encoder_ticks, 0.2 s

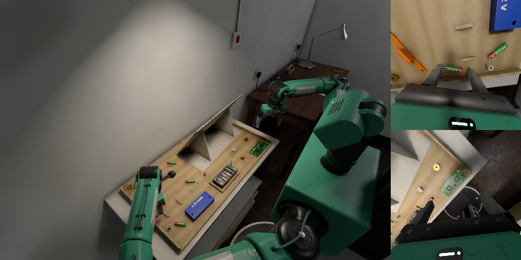R joints 126 79 -106 139 -72 97 -76, 355 -329 196, 1 0 -100, -69 -73 -1, 110. L joints 96 59 -102 109 91 -83 -64, 550 319 68, 0 -1 -100, -92 39 0, 64. Torso joints 521. Camera 137 567 882, 47 -59 -65, -79 -62 -1
3478,2943,838,3628,1230,3148,1178,110,3143,2722,893,3284,3085,1105,1317,64,521

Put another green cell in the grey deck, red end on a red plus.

3477,2944,838,3628,1229,3148,1178,110,3137,2729,893,3265,3079,1107,1293,64,521
